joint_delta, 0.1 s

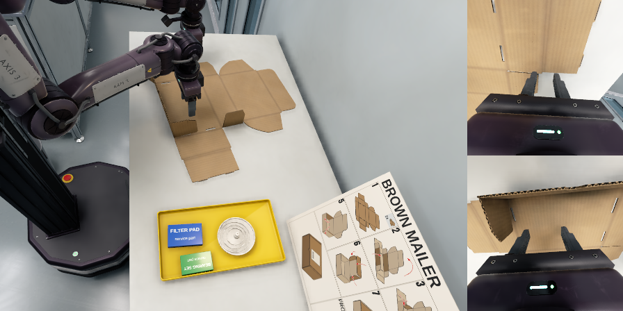R joints 3 -1 -31 84 16 -86 14, 433 -42 906, 5 -1 -100, -2 100 -1, 65. L joints 13 -1 -1 70 6 -83 -3, 516 213 886, 0 -1 -100, -2 100 -1, 34. Torso joints 945. Base. Camera 242 -641 1589, 32 46 -83, 92 -35 16

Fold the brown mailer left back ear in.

R508473529425485541490500 L564507524395487542490500 B500500500
